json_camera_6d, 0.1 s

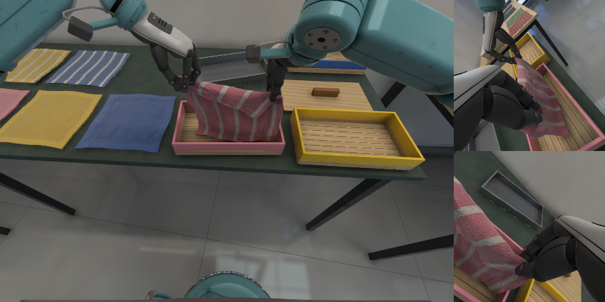R 105 -135 439, 0 57 82, 1 -82 57, 1, tips 16 36 126, 22 53 126, 4 50 126. L -100 -146 425, 1 57 82, -100 3 -1, 0, tips 15 -39 125, 22 -52 126, 4 -54 124. Base. Head 0 55. Camera 469, 0 -57 -82
{"right": {"position": [0.105, -0.135, 0.439], "rotation": [-1.000, -0.006, 0.005, 0.008, -0.818, 0.575], "gripper": 0.001, "thumb": [0.016, 0.036, 0.126], "index": [0.022, 0.053, 0.126], "middle": [0.004, 0.050, 0.126]}, "left": {"position": [-0.100, -0.146, 0.425], "rotation": [0.031, 0.818, -0.574, -0.999, 0.030, -0.012], "gripper": 0.000, "thumb": [0.015, -0.039, 0.125], "index": [0.022, -0.052, 0.126], "middle": [0.004, -0.054, 0.124]}, "base": [0.000, 0.000, 0.000], "head": [0.001, 0.958]}

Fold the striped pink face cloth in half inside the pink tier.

{"right": {"position": [0.104, -0.132, 0.427], "rotation": [-1.000, -0.005, 0.005, 0.007, -0.817, 0.576], "gripper": 0.000, "thumb": [0.017, 0.060, 0.117], "index": [0.020, 0.040, 0.120], "middle": [0.004, 0.043, 0.122]}, "left": {"position": [-0.100, -0.155, 0.397], "rotation": [0.031, 0.818, -0.575, -0.999, 0.029, -0.012], "gripper": 0.000, "thumb": [0.019, -0.072, 0.109], "index": [0.019, -0.030, 0.115], "middle": [0.004, -0.047, 0.120]}, "base": [0.000, 0.000, 0.000], "head": [0.001, 0.958]}
